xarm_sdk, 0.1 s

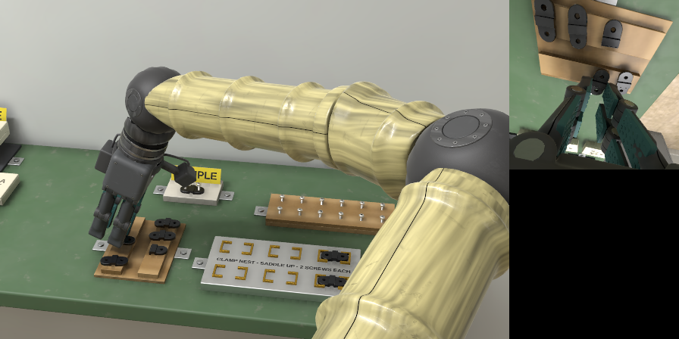R 743 202 853, -8 36 -93, -98 -20 1, 17. Camera -6 -358 1533, 77 34 -54, 41 -91 0
arm.set_servo_cartesian([743.5, 202.4, 852.8, 179.4, 21.8, -78.5])
arm.set_gripper_position(133)

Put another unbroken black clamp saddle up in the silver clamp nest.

arm.set_servo_cartesian([749.2, 169.3, 866.6, 177.4, 22.6, -78.8])
arm.set_gripper_position(88)
